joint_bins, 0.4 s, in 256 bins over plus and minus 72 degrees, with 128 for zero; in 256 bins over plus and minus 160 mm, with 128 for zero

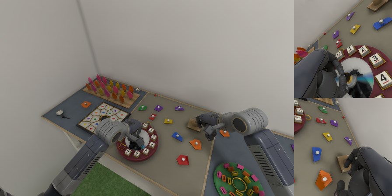R joints 53 45 -66 105 43 -81 5, 504 -200 886, 0 1 -100, 91 42 0, 18, tips 16 24 106, 17 70 108, 6 43 74, -10 40 66, -21 39 60. L joints 55 27 -77 108 20 -71 13, 483 100 826, 7 -2 -100, -94 33 -7, 0, tips 17 -39 103, 20 -53 105, 7 -44 72, -10 -40 64, -21 -39 57. Torso joints 541. Base. Camera 113 -14 1413, 74 12 -66, 14 -99 -2

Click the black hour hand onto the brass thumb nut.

129 128 128 129 128 128 128 50 128 128 128 128 128 128 128 128 128 128 128 128 128 128 128 126 132 129 131 130 125 131 0 127 133 130 128 125 130 128 128 128 128 128 128 128 128 128 128 128 128 128
